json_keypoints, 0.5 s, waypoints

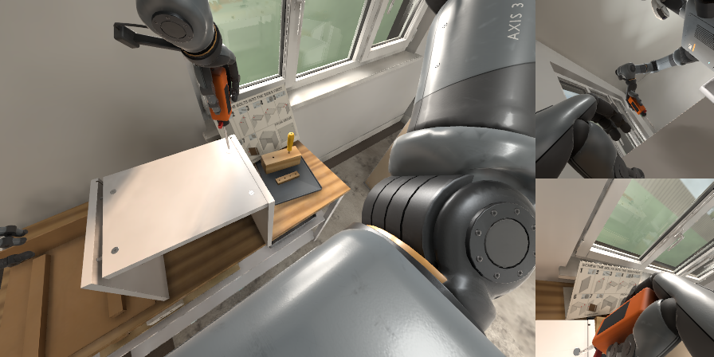R 514 -164 1277, 1 -2 -100, 77 -64 2, 36, tips 17 17 124, 26 69 125, 6 70 125, -14 61 121. L 492 335 1116, 3 -86 -50, -1 50 -86, 49, tips 17 -14 123, 27 -80 125, 6 -80 124, -13 -40 67. Base. Head -33 54. Camera 112 -39 1519, 50 -32 -80, -54 -84 0
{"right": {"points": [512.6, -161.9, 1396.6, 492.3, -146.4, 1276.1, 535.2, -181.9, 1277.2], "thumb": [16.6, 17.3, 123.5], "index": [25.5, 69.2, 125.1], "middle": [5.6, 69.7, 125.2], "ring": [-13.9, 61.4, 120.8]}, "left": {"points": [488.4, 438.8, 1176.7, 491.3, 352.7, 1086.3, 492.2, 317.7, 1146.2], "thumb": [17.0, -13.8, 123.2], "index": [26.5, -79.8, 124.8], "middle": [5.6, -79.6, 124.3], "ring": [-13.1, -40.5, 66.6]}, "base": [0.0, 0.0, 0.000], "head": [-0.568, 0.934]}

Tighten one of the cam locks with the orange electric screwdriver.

{"right": {"points": [518.6, -162.0, 1387.0, 504.1, -151.3, 1266.7, 535.4, -177.2, 1267.4], "thumb": [20.2, 49.9, 114.4], "index": [23.7, 44.5, 116.6], "middle": [5.6, 54.8, 119.2], "ring": [-13.4, 61.4, 120.8]}, "left": {"points": [488.1, 438.5, 1176.9, 491.2, 352.5, 1086.3, 492.0, 317.5, 1146.3], "thumb": [16.9, -13.5, 123.2], "index": [26.4, -80.0, 124.8], "middle": [5.6, -79.2, 124.3], "ring": [-13.2, -40.5, 66.7]}}
